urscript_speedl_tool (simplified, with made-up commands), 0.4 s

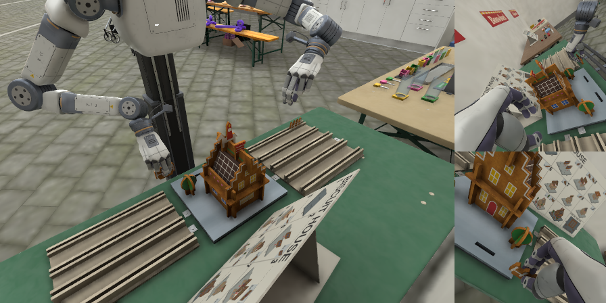R -230 542 582, 0 100 -1, 59 -1 -81, 2, tips 15 37 124, 23 53 125, 7 54 125, -10 43 56, -22 42 51. L 189 344 681, -14 97 -18, 61 23 76, 31, tips 15 -24 124, 24 -70 125, 7 -70 125, -10 -40 66, -21 -39 60. Base. Camera 618, -2 63 78, 100 4 0

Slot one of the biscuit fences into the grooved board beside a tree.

right: speedl(in_tool([0.186, 0.055, 0.030, 0.00, -0.01, 0.00]), a=5)
right: rq_move(255)
right: set_thumb([0.000, 0.000, 0.000])
right: set_index([0.000, 0.000, 0.000])
right: set_middle([0.000, 0.000, 0.000])
right: set_ring([0.000, 0.000, 0.000])
right: set_little([0.000, 0.000, 0.000])
left: speedl(in_tool([0.000, 0.000, 0.000, 0.00, 0.00, 0.00]), a=5)
left: rq_move(172)
left: set_thumb([0.000, 0.000, 0.000])
left: set_index([0.000, 0.000, 0.000])
left: set_middle([0.000, 0.000, 0.000])
left: set_ring([0.000, 0.000, 0.000])
left: set_little([0.000, 0.000, 0.000])
set_base([0.000, 0.000, 0.000])
